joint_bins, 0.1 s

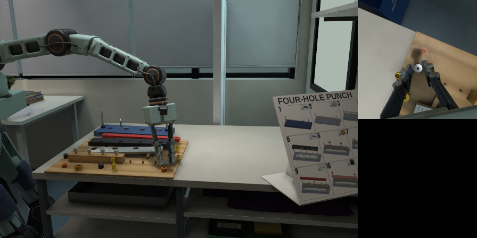R joints 20 75 3 39 -13 58 52, 705 -280 36, 9 -18 -98, -91 -41 0, 29. Torso joints 391. Base. Camera 684 -1317 439, 6 97 -25, 100 -7 -2

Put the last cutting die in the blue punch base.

128 128 128 128 128 128 128 0 128 128 128 128
